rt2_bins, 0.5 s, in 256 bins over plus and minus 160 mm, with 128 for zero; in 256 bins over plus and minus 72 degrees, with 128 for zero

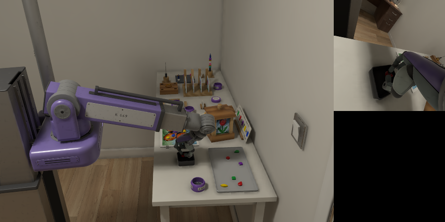R 494 89 24, 0 0 -100, -66 75 0, 0, tips 18 34 105, 19 59 104, 7 33 70, -8 29 65, -17 31 57. Camera 316 -1079 887, 8 88 -47, 99 -12 -4

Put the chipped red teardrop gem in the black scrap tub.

0 128 128 121 128 128 128 255 128 127 129 128 129 129 128 128 128 128 128 128 128 128 128
